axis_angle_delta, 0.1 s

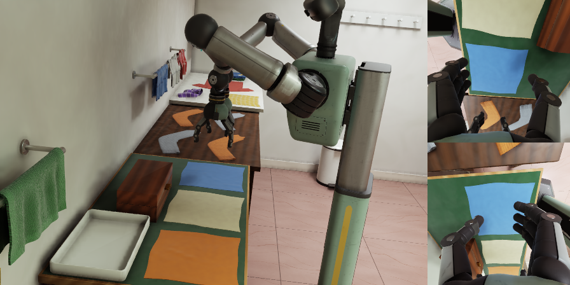R 457 -140 172, 1 1 -100, -96 -29 -1, 54, tips 0 -37 145, 23 35 146, 0 35 147, -23 34 146. L 408 46 194, 0 0 -100, 96 30 0, 109, tips 0 65 145, 23 -62 147, 0 -62 147, -23 -62 147. Base. Camera -126 1535 733, 32 -89 -33, -93 -36 8

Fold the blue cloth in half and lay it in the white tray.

right position: 0.0 -0.1 -1.2; gripper: 5.4; thumb: 0.0 0.0 -0.1; index: 0.0 0.0 0.0; middle: 0.0 -0.1 0.0; ring: 0.0 -0.1 0.0
left position: 0.1 -0.1 -1.4; rotation: -0.32 -0.94 0.10 0.1; gripper: 9.3; thumb: 0.0 -0.7 0.0; index: 0.0 1.1 0.0; middle: 0.0 1.1 0.0; ring: 0.0 1.1 0.0
base: 0.0 0.0 0.0
